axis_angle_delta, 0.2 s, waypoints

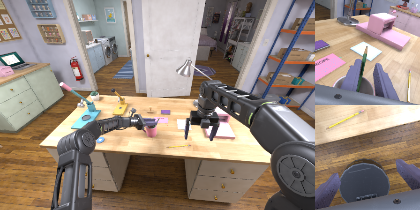R 510 -156 268, 0 0 -100, 0 -100 0, 110. L 749 88 134, 47 -81 -34, -87 -50 0, 26. Camera 61 8 758, 82 7 -57, 9 -100 0

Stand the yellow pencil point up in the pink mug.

right position: 0.0 0.0 0.0; rotation: 0.31 -0.95 -0.10 0.1
left position: 0.0 0.0 0.0; rotation: 0.96 0.09 0.27 0.3; gripper: 3.6
